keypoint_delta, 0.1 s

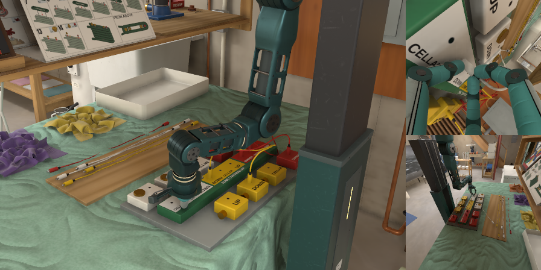R -41 681 1137, -3 60 80, -1 -80 60, 13, tips 0 -23 153, 9 5 149, -9 5 149. Base. Camera 1549, 1 42 91, 100 -2 0

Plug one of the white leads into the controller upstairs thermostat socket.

R500497501500493505500514490t500500500i487493492m514493492 B500500500
